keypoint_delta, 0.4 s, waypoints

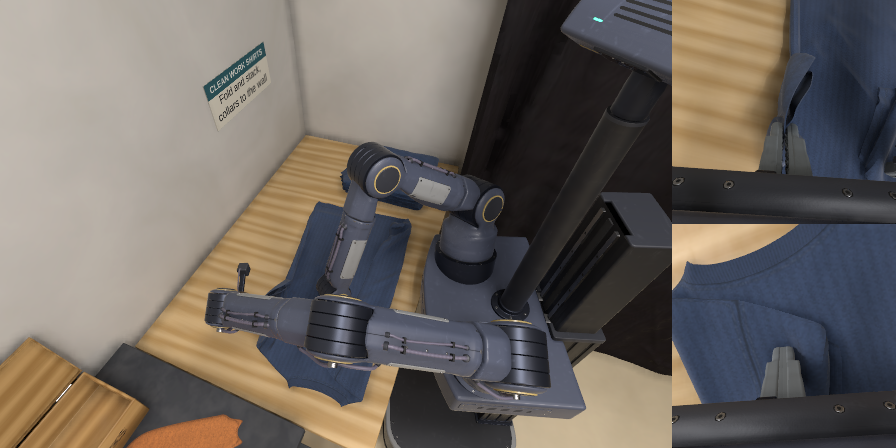R -51 957 410, -5 97 -22, -83 9 56, 0. L -236 849 487, 13 85 51, 98 -3 -21, 3. Base. Camera 980, -3 74 67, 100 5 0

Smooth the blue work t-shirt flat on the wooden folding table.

R485501514493499498493498498 L487498502502498501511499500 B500500500
